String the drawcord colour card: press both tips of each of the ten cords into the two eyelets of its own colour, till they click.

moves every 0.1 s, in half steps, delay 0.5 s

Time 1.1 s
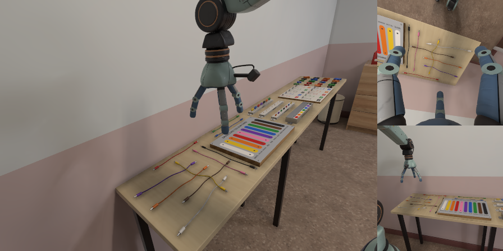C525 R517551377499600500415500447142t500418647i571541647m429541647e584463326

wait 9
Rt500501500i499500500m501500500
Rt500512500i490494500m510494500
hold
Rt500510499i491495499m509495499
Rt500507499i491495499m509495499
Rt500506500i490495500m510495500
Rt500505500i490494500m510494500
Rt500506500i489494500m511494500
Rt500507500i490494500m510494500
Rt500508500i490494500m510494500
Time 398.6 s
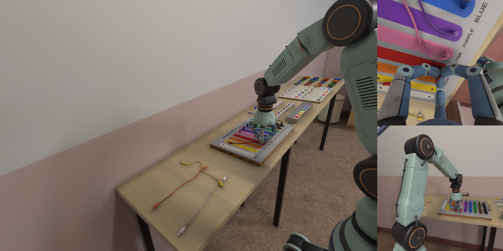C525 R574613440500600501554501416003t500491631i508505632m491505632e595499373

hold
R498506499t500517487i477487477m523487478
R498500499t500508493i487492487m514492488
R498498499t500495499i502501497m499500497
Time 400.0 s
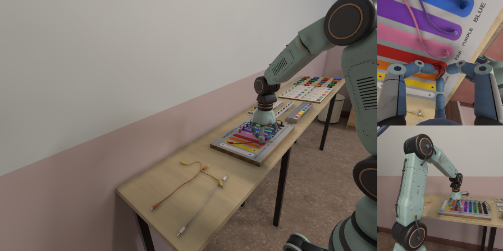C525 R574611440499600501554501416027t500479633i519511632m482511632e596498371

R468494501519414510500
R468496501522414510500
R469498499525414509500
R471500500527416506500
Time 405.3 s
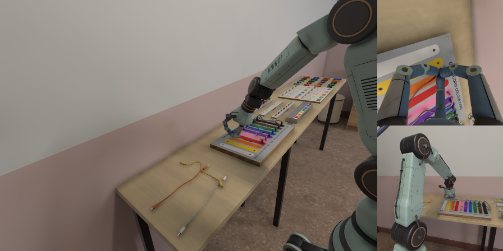C525 R540601451464590525501474597005t500489633i507504631m490507633e595498369

R569464574488488442500
R582474561485488442500
R592488546485488447500
R587504528483488450500
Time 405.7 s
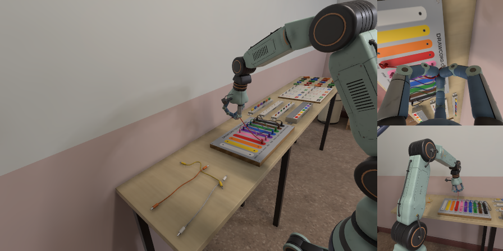C525 R550588470498598519484481597004t500489633i507504631m490506633e589505382

R530530494482490455500
R467558464482490459500t500508495i493496495m509494493
R427566447488492471500
R422564444492496483500t500506497i496498498m507495496
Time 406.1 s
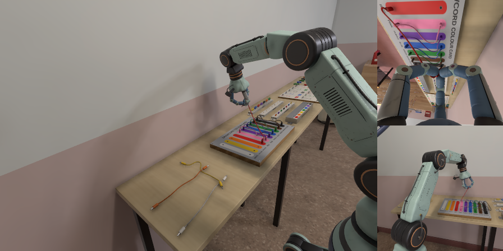C525 R566582482532594512473498596004t500489633i507504631m490506633e583515395

R430558449m507495495
R437556454498500499500t500506496
R452552461m507494494
R465544470
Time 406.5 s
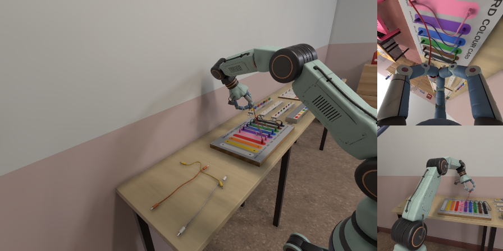C525 R569589479559580504468519593003t500489633i505503629m490507633e577525402

R477534480
R486524486
R496512492
R499504497
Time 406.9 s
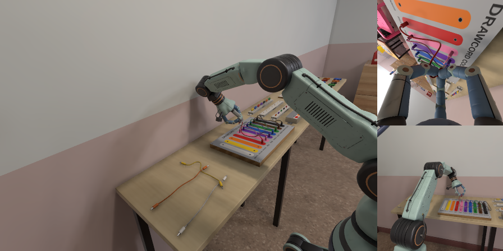C525 R554602468564577503469522592002t500489633i504503629m491507633e567531401

hold
hold
R501510503499500502500
R503518502499500504500
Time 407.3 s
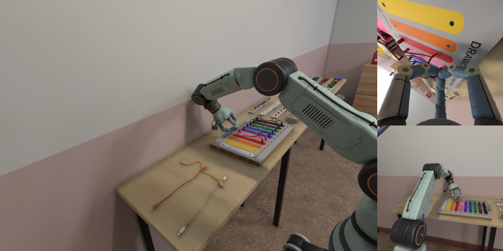C525 R550608464563577503469522592002t500489633i504503629m491507633e564533400

R503518502
R502512501
hold
hold
hold
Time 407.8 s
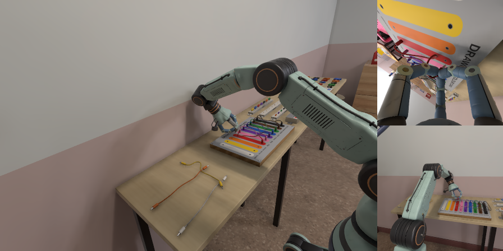C525 R550610464562578502469522592002t500489633i504503629m491507633e564533400

hold
hold
hold
hold
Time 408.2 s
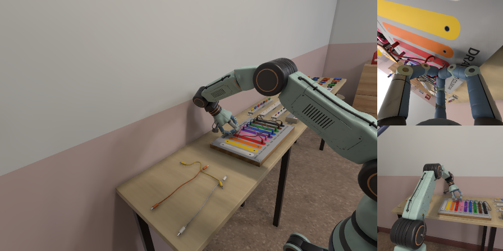C525 R550612464562579502468522592002t500489633i504503629m491507633e564533400

hold
hold
R500498500
R500496500497500501500
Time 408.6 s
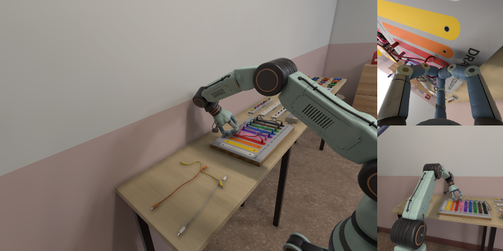C525 R550612464562579502468522592002t500489633i504503629m491507633e564533400

R503496495492500504500
R507500493488500507500
R506502494491500503500
hold
R500504500
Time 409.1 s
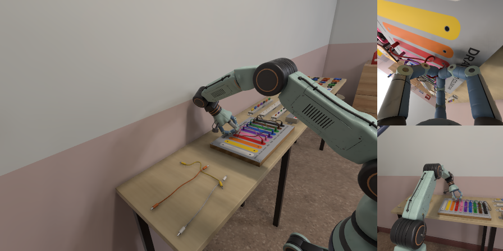C525 R550612464562579502468522592002t500489633i504503629m491507633e564533400

R500506500
hold
hold
hold
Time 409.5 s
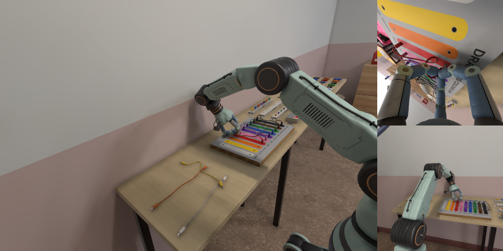C525 R551612463559580497467527591002t500489633i504503629m491507633e565533401

hold
hold
hold
hold
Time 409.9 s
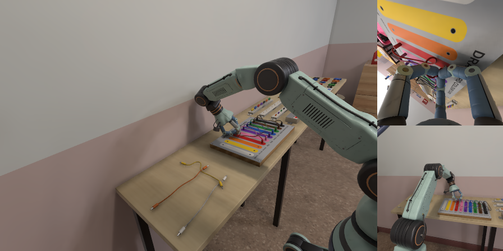C525 R551613463559580497468527591002t500489633i504503629m491507633e565533401

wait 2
R497500501499500502500
R494500501
R493500500
R493500500
R493502500
R493502500502500501500
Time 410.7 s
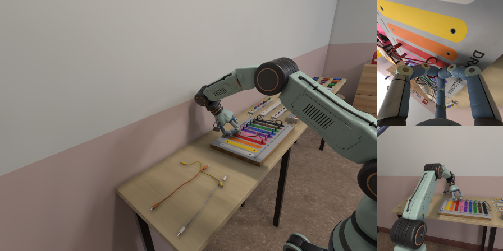C525 R551613463559581497467527591002t500489633i504503629m491507633e565533401

R497502498502500504500
R498504499500500507500t500507495i496498497m509493493
R501504503499500509500t500508495i496497497
R502504504501500510500i495497497m510492492
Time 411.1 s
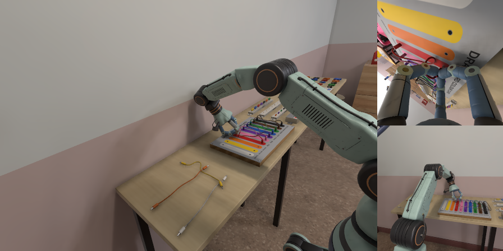C525 R549612463559581497467527590002t500489633i504503629m491507633e564534401

R502504501502500508500
R502504501500500507500i497498498m509493493
R501502498500500507500t500507496m508493494
R501502496501500506500t500508495m509493493
